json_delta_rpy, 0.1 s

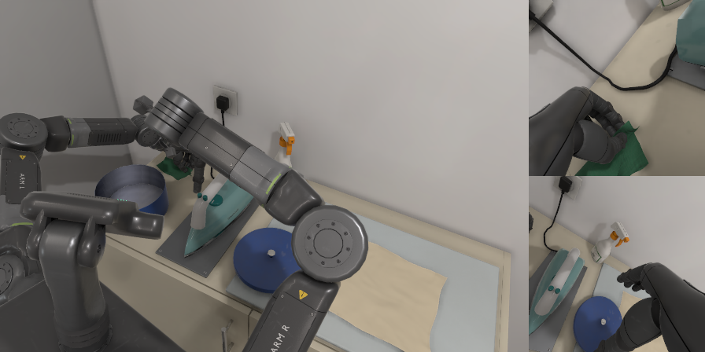R 429 82 298, 0 0 -100, 100 0 0, 96, tips 15 -12 123, 21 106 124, 4 106 125, -13 107 122, -28 104 102. L 625 393 2, 3 0 -100, -98 22 -3, 0, tips 16 -41 122, 21 -55 124, 4 -56 125, -13 -52 122, -27 -54 109. Camera -12 -327 836, 62 41 -68, 58 -81 4

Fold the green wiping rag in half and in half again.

{"left": {"position": {"x": -1.5, "y": 0.4, "z": 5.1}, "rotation": {"roll": 0.3, "pitch": 2.0, "yaw": 0.0}, "thumb": {"thumb_x": 0.0, "thumb_y": 1.1, "thumb_z": 0.3}}}
